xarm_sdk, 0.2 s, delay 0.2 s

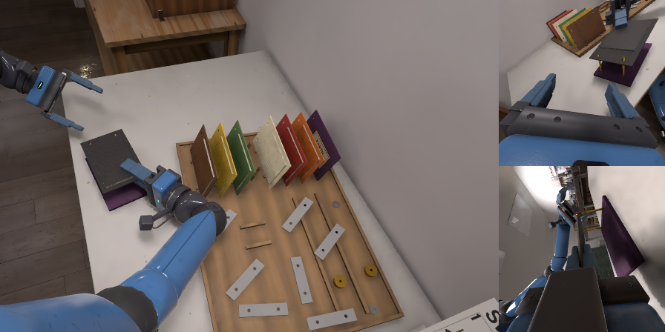R 483 40 74, 9 100 -3, -1 -3 -100, 11. L 568 232 82, 26 -89 -37, -87 -5 -50, 94. Base. Camera 166 -346 758, 55 19 -81, 46 -88 11
right.set_servo_cartesian([483.0, 39.6, 73.8, -91.7, 0.3, -5.4])
right.set_gripper_position(96)
left.set_servo_cartesian([568.3, 231.8, 81.9, -126.7, -51.8, -133.2])
left.set_gripper_position(850)
base.move(0.0, 0.0, 0.0)

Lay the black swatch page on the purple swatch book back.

right.set_servo_cartesian([482.8, 38.8, 72.1, -92.5, 0.8, -5.5])
right.set_gripper_position(3)
left.set_servo_cartesian([568.1, 231.8, 82.1, -126.7, -51.8, -133.2])
base.move(-0.2, 0.0, 0.0)
